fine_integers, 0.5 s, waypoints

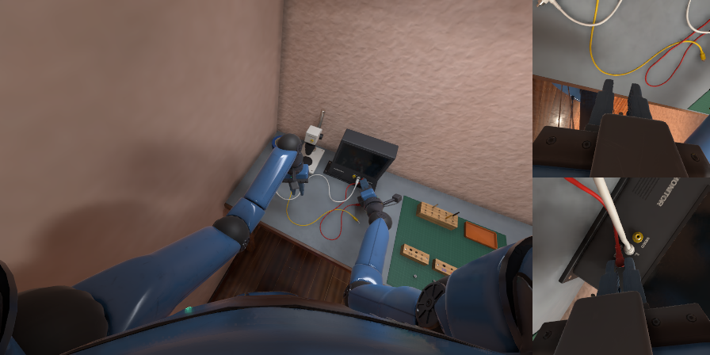R 588 -451 921, 94 -14 -32, 34 59 73, 10. L 509 -135 1006, -17 -22 -96, -21 -94 25, 22. Base. Camera 98 -1 1703, 56 -2 -83, -3 -100 0
58847,-45066,92084,9536,16773,4917,1039,50862,-13529,100563,28715,-3402,-2140,2171,0,0,0

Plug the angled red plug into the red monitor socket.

59604,-45584,92129,9550,16645,4831,0,51038,-13615,100449,28714,-3403,-2183,2171,4,-7,0
